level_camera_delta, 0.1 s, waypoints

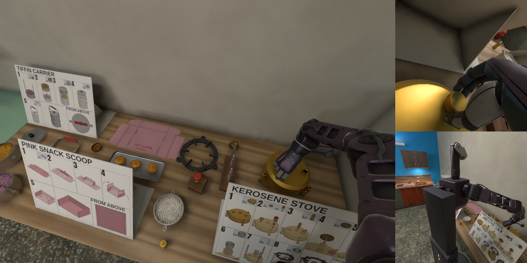R 323 652 306, -1 100 0, -75 -1 -66, 27, tips 13 19 105, 20 59 105, 6 58 106, -8 33 55, -18 33 50. Base. Camera 756, 0 78 62, 100 0 0

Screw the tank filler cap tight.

R501501500500519499494t501506498i500497500m500497499r500500500l500500499 B500500500
